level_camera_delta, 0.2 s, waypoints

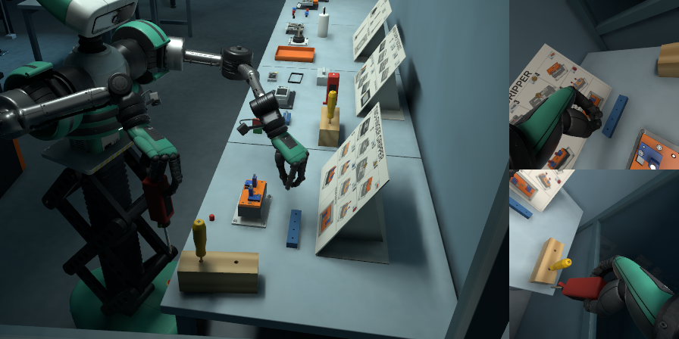R -203 589 816, -14 95 -28, 90 0 -43, 37, tips 13 18 124, 22 70 125, 7 71 126, -10 43 56, -21 37 54. L 95 741 1049, 1 100 0, -73 1 68, 0, tips 15 -38 124, 25 -53 126, 7 -54 125, -9 -41 61, -21 -39 55. Base. Camera 883, 0 55 83, 100 0 0

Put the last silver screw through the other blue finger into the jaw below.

R500499501500500500485t501517497i500493499m499490497r500500500l501500500 L493474505500520500499t501496498i499502499m500502499r500500500l500499500 B500500500
